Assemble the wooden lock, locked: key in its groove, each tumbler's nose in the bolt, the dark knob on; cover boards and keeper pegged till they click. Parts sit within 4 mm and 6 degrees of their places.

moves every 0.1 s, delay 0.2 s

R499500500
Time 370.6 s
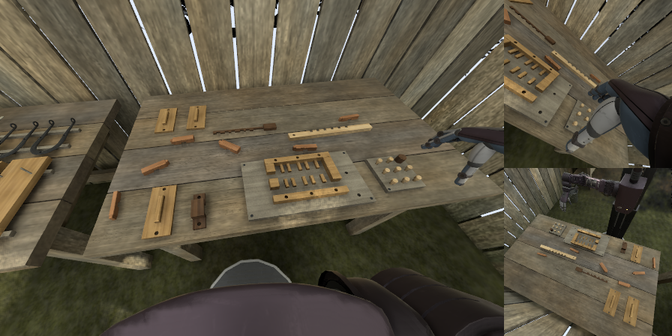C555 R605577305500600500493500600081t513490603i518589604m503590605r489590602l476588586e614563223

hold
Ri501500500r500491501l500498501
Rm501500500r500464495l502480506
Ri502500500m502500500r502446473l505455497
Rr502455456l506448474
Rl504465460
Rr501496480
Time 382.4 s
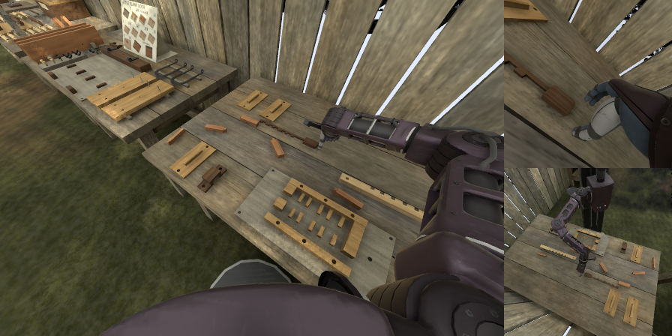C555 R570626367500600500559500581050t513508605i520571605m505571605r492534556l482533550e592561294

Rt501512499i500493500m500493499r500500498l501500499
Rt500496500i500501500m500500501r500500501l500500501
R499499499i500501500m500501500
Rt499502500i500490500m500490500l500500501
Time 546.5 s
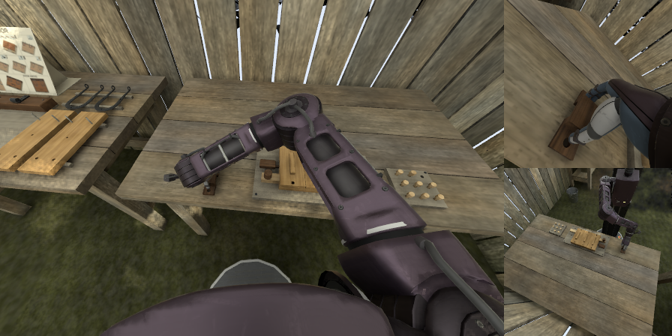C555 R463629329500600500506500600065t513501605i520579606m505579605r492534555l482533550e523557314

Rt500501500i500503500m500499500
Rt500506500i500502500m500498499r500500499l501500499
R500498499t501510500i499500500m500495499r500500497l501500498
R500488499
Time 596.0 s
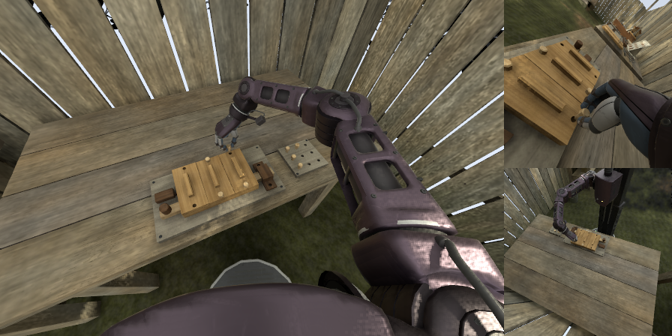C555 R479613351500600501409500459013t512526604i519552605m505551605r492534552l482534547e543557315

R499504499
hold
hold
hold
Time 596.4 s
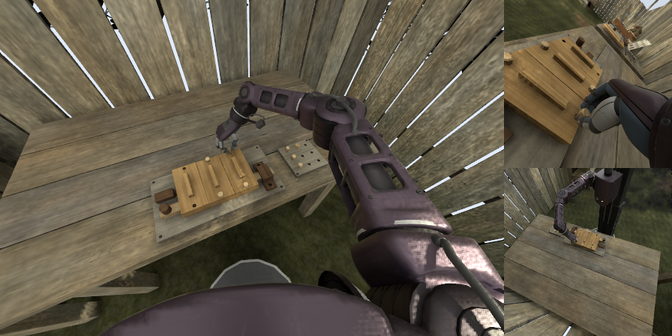C555 R479617351500600501409500459013t512526604i519552605m505551605r492534552l482534547e542559315

R500503500t501508498i500495498m500496498r500500499
R501506501t502515495i499491497m499493497r500500498l500500499
R501508500t503520493i499489497m499490496l500500498
R500508499r500500498
R500507499i498491497r500500498l500501498
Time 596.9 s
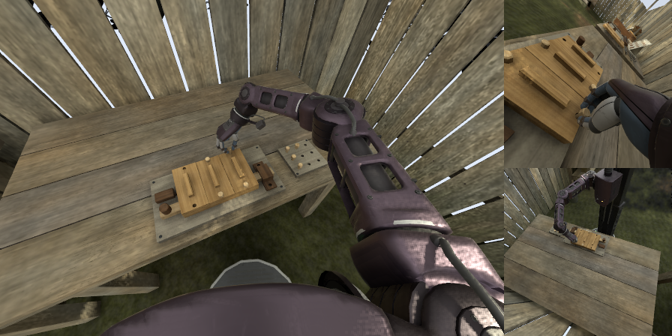C555 R480618352500600501409500459010t513528604i520550604m505551604r492535551l482534547e542560315

Rt501518493
Rr500501498l500501498
hold
hold
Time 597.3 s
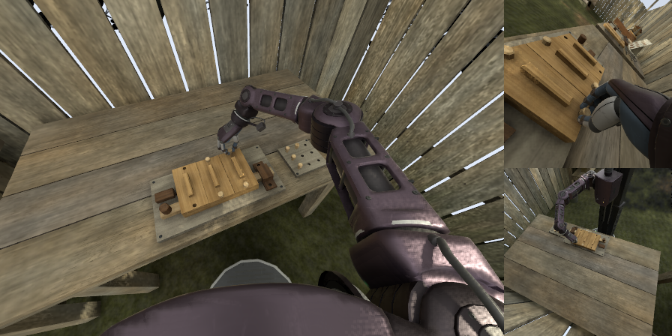C555 R480620352500600501409500459008t513529604i520550605m504550604r492534549l482535544e542561315

Rt501509497i499495498m500496498
Rt500499500i500499500m500499500r500499501l500500501
Rt500498500i500502500m500502500
Rt500496500i500504500m500504500
Ri500504500m500504500
R499499499
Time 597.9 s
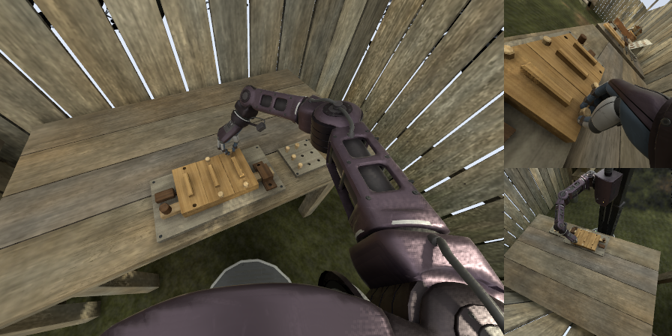C555 R480620352500600501409500459011t513527604i520551605m504551605r492535548l481535544e542561315

hold
Rt500499500i500501500r500500502l500500501
Rt500498500i500501500m501501500r500500503l501498504
Ri500502500
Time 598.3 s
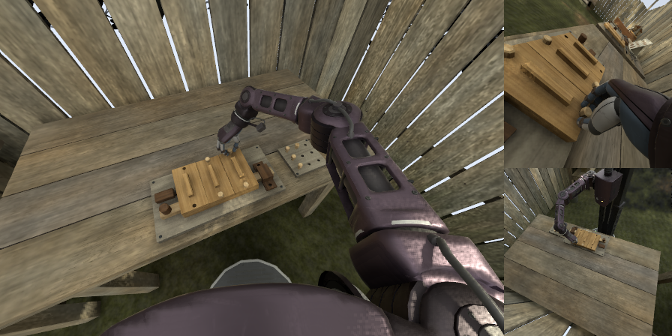C555 R480620352500600501409500459018t513525604i520555605m504555605r492534548l481535544e542561315

R499493499t500498501m501502501l500499502
R497483498r500500502l500500501e501488501
R497479498t500504500i500496500m500496500r500499504l500500503e500485502
R498485498t500505500m500495500
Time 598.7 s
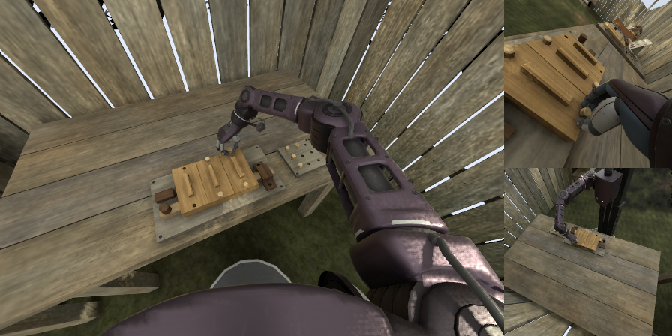C555 R480619352500600501409500459021t513523604i520556605m505556605r492534551l482533547e542561315

Rt500505500i500495500m500495500r500500503
R499498499t500504500i500495500m500495500
Rt500504500i500495500m500495500
R499500499t500504500i500495500m500495500
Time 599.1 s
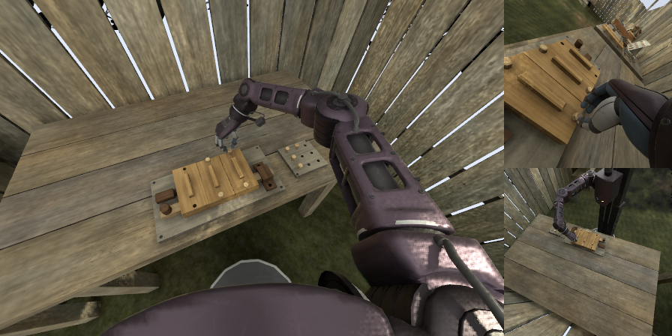C555 R479614351500600501409500459014t513526604i520553605m505552605r492533555l482533550e542557315

Rt500504500i500495500m500495500
Rt500504500i500495500m500495500
R499503499t500504500i499495500m500495500
R499508499t500504500
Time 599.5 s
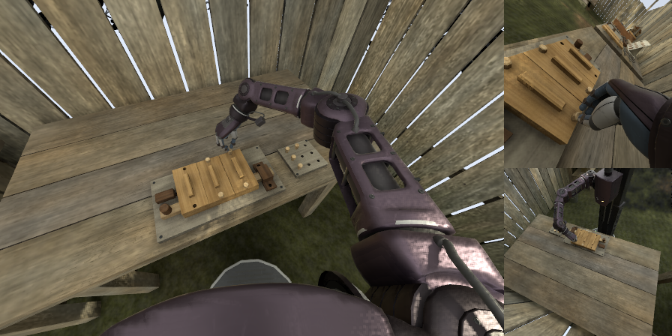C555 R479614351500600501409500459004t513531604i520547605m505546605r492534556l482533550e542557315

R499512499i499499500m500499500
R499512499t500505498i499496498m500497498r500500499l500500499
R500515498t501509497m500497499r500500498l500500498
R499518499i499496499r500500497
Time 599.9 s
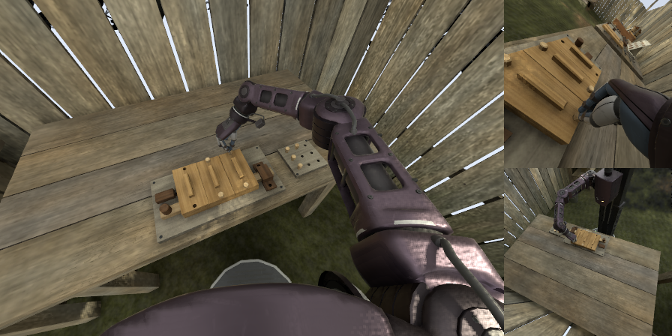C555 R479616352500600501409500459000t513533605i520543606m505541605r492534556l482533550e542559315

R499517500i499496499l501500498
Rr500500498l501500498
hold
hold
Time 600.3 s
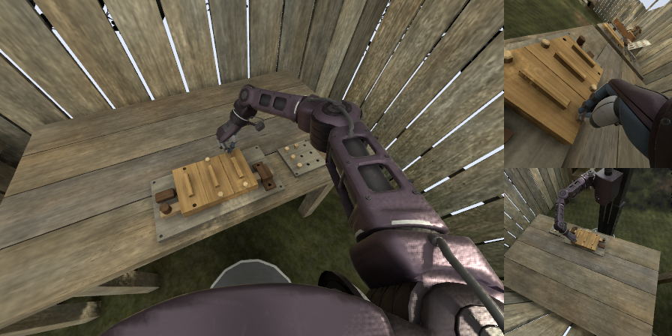C555 R479619352500600501409500459000t512533605i520541605m505539604r492534553l482533548e541561316

R502502501499501500500r500501499
R508490502499502500500t501508498
R523482506499505500500t501502499i500502500m500504501r499500500e526485499
R539478508500509500500t500492500i501512502m500512501r500500502l500500501e536481498
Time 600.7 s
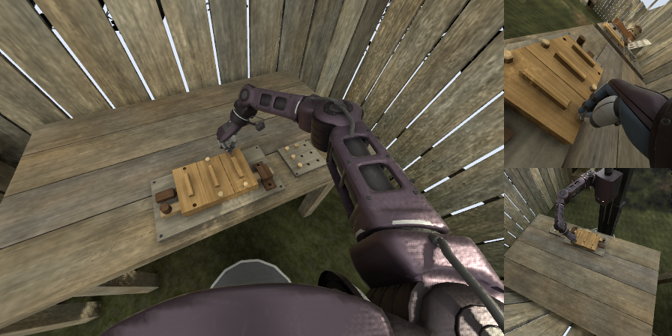C555 R480618352500600501408500460000t513535604i520542605m505540605r492534552l483533547e542560316

R549486508500511500500t500485500i501514500m501518500r500499503l500500503e542487494
R552493509500512500500t500485500i500516500m500516500e542493492
R553499511499512500500i500510499e538497490
R553500511499512500500r500500501
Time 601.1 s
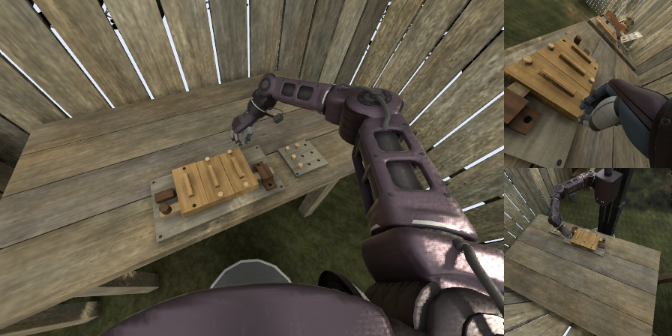C555 R495612355500600501404500471014t513526604i520552606m506553605r492534554l482533549e554554314

R552499511500512500500
R553500510500512499500
R553500510500512499500
R553500511500512499500e524500487
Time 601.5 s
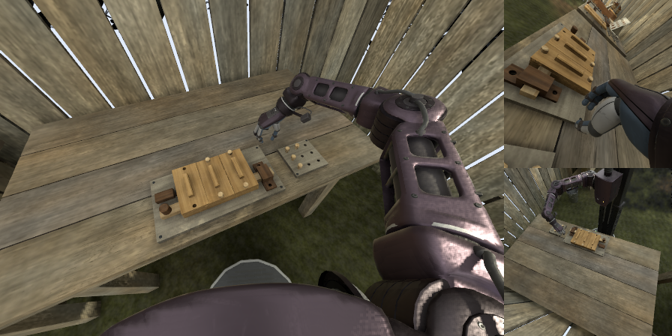C555 R516611359500600500401500487028t513519604i520560605m505560605r492534555l482533550e569554309

R552503511500512500500e520501488
R548507510500511500500e515503490
R537516507500509500500
R521520504500505499500
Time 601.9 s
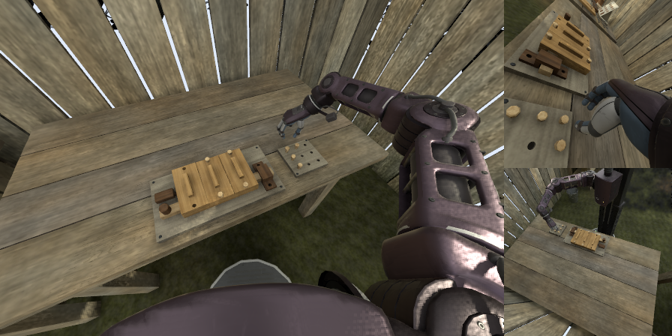C555 R537612364500600500400500504028t513519604i520560605m505560605r492534555l482533550e579554305

R508515501
hold
R499500499501500500500
hold
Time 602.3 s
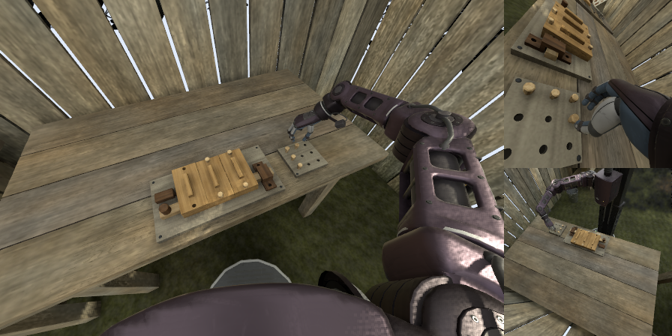C555 R545618365500600500401500510028t513519604i520560605m505560605r492534555l482533550e580558303

R499500499
R499505499t500502500i499498500m500499500
R499513499t500504500i499497500m500498500r500500499l500500499
R499519499t500502500i500498500m500499500r499500500l500499500
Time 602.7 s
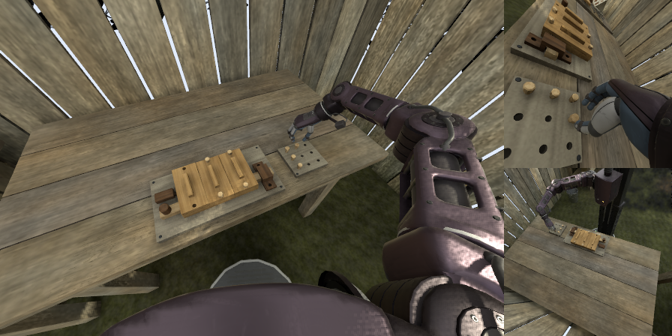C555 R545619366500600501401500510028t513519604i520560605m505560605r492534555l482533550e581558303

R498521500500501500500t500504499i500498499m500498499r500500499l500500499
R499516500t500501500i500498500m500499500r500500501l500500501
R499508499t500503500i500498500m500498500r500500499l500500499
Ri500498500r500501498l500500498
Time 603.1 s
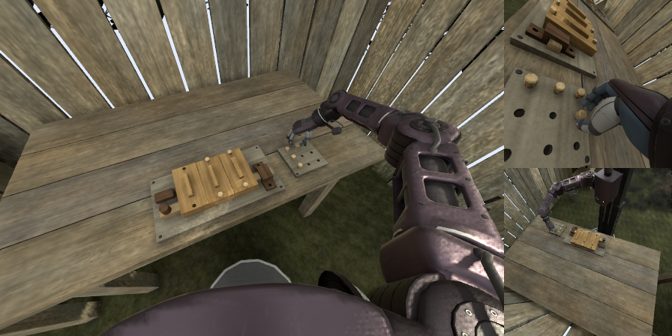C555 R545626366500600500401500511022t513523604i520557605m505558605r492534554l482533549e579562304

Rt499498500i500501500m500501500r500500501l500500501
Rt500503500i500498500m500498500r500500501l500500501
Rt499503500i500496500m500496500r500500502
hold
